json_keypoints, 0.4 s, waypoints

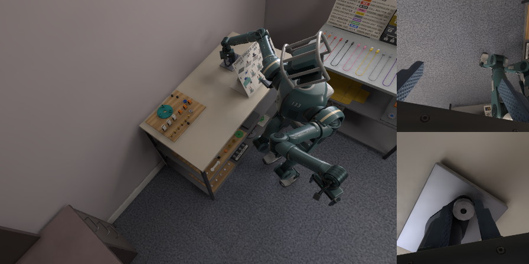R 64 -740 44, -1 2 -100, 92 -39 -2, 34. L 314 475 379, 0 0 -100, 0 -100 0, 110. Base. Camera 800 590 1548, -13 -51 -85, -87 47 -15
{"right": {"points": [65.7, -742.2, 163.6, 39.4, -729.2, 44.2, 89.0, -749.9, 43.1]}, "left": {"points": [313.7, 474.9, 498.7, 313.7, 409.9, 378.7, 313.7, 539.9, 378.7]}, "base": [0.0, 0.0, 0.000]}

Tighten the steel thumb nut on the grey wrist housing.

{"right": {"points": [64.9, -741.6, 163.7, 48.7, -722.7, 44.2, 78.6, -756.1, 43.3]}, "left": {"points": [313.8, 474.6, 498.5, 313.8, 409.6, 378.5, 313.8, 539.6, 378.5]}}
